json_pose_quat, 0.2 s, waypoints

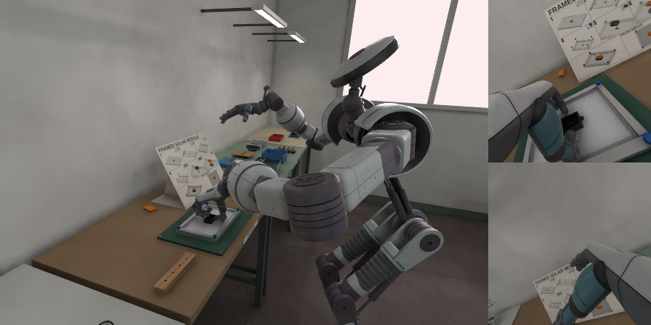R 609 -338 1165, 49 76 -43, 82 -57 -9, 119, tips 21 -14 152, 30 130 154, 6 130 155. L 676 87 829, 0 -10 -99, -96 28 -3, 25, tips 24 -27 133, 25 -89 135, 9 -54 92. Camera 549 1076 1385, 0 -95 -30, -100 -1 4
{"right": {"position": [0.609, -0.338, 1.165], "rotation": [0.279, -0.760, -0.370, -0.456], "gripper": 0.119, "thumb": [0.021, -0.014, 0.152], "index": [0.030, 0.130, 0.154], "middle": [0.006, 0.130, 0.155]}, "left": {"position": [0.676, 0.087, 0.829], "rotation": [0.030, 0.597, -0.801, 0.042], "gripper": 0.025, "thumb": [0.024, -0.027, 0.133], "index": [0.025, -0.089, 0.135], "middle": [0.009, -0.054, 0.092]}}

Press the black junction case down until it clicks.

{"left": {"position": [0.676, 0.087, 0.837], "rotation": [0.011, 0.601, -0.799, 0.016], "gripper": 0.026, "thumb": [0.024, -0.026, 0.133]}}
